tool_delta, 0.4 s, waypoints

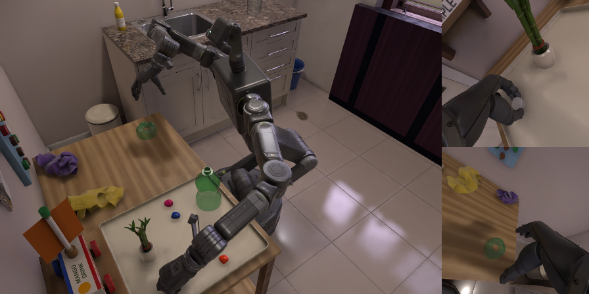R -303 720 1099, 0 100 0, -95 0 -32, 96, tips 15 -12 123, 21 106 124, 4 106 125, -13 107 122, -28 104 102. L -132 900 377, 0 100 0, 95 0 32, 24, tips 15 -25 124, 24 -64 125, 7 -65 125, -10 -40 66, -21 -39 60. Base. Camera 921, 0 68 73, 100 0 0

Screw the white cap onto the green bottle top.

R501500500500500500500 L500500492500500500483t502478494i498509497m499510497r500500495l501500496 B500499500
